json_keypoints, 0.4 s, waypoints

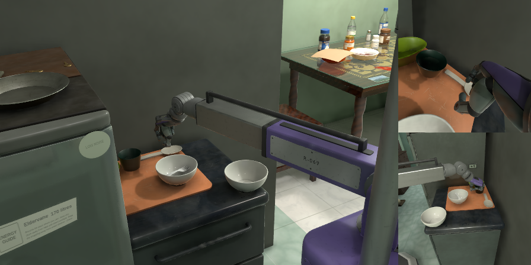R 861 282 95, 1 14 -99, 100 9 2, 12, tips 17 26 104, 18 70 105, 6 36 86, -9 31 78, -18 32 70. Camera -456 718 827, 82 -37 -45, -43 -90 -5
{"arm": {"points": [860.4, 265.1, 213.8, 845.0, 280.5, 94.7, 877.0, 283.5, 95.3], "thumb": [17.4, 25.8, 104.0], "index": [17.6, 69.6, 104.9], "middle": [6.2, 36.2, 86.4], "ring": [-8.7, 31.4, 78.3], "little": [-18.2, 32.0, 70.0]}}

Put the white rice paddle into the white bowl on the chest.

{"arm": {"points": [928.6, 263.2, 184.0, 916.2, 278.0, 64.1, 952.7, 277.9, 65.9], "thumb": [16.4, 22.8, 104.0], "index": [16.6, 72.7, 104.9], "middle": [6.2, 35.5, 85.6], "ring": [-8.4, 31.5, 77.5], "little": [-17.9, 32.1, 70.2]}}
